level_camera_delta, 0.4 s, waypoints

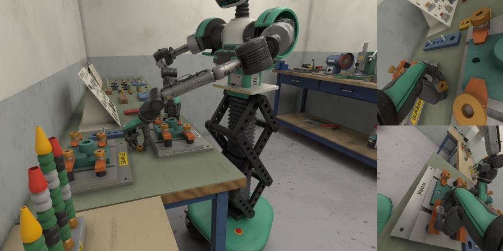R -59 318 976, 0 100 -1, 17 -1 -99, 11, tips 16 29 106, 18 64 108, 6 45 62, -10 43 56, -22 42 51. L -189 362 796, 0 100 0, 86 0 -51, 30, tips 15 -24 125, 24 -70 126, 6 -69 126, -10 -40 66, -21 -39 59. Base. Camera 381, 0 33 94, 100 1 0

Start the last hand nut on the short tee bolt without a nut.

R500504500500500500501t500499500i500501500m500499501r500500500l500500500 L500502500500500500491t500499500i500507500m500506500r500500500l501500500 B500500500
